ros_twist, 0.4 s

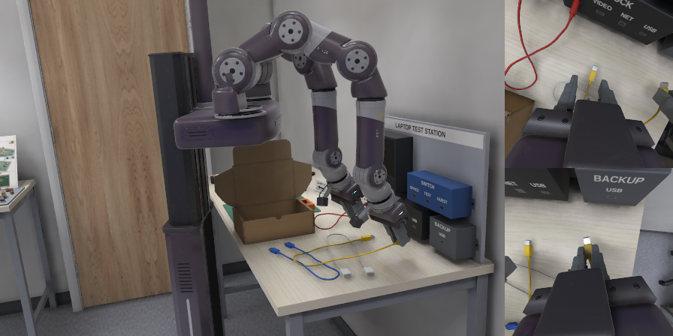R 455 -146 62, 38 27 -88, 58 -81 0, 14. L 362 -5 81, 38 27 -88, 54 -84 -2, 42. Base. Camera 219 -1294 540, -12 97 -22, 99 11 -7

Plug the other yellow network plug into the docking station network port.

right_twist: {linear: {x: 0.001, y: 0.005, z: 0.000}, angular: {x: 0.00, y: 0.00, z: 0.00}}
right_gripper: {position: 0.000}
left_twist: {linear: {x: 0.000, y: 0.000, z: 0.000}, angular: {x: 0.00, y: 0.00, z: 0.00}}
left_gripper: {position: 0.042}
cmd_vel: {linear: {x: 0.000, y: 0.000}, angular: {z: 0.000}}
